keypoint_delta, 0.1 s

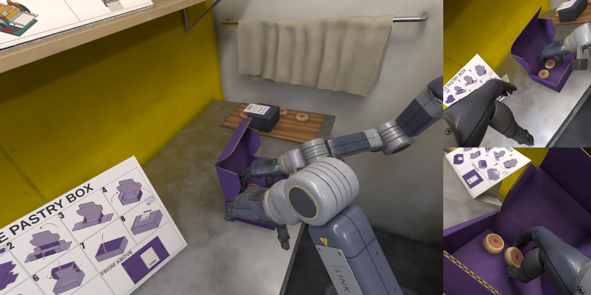R 31 606 549, -34 94 8, -91 -35 23, 42, tips 15 16 125, 24 72 125, 6 73 125, -10 42 59, -22 41 53. L 29 446 299, 0 100 0, 67 0 -74, 96, tips 15 12 123, 21 -106 124, 4 -106 125, -13 -107 122, -28 -104 102. Base. Camera 640, -7 61 79, 99 12 0

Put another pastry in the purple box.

R500503501504501498495498500t500499500i500502500m500502500r500500500l500500500 L500500500i500501500m500501500r500500499l499500500 B500500500
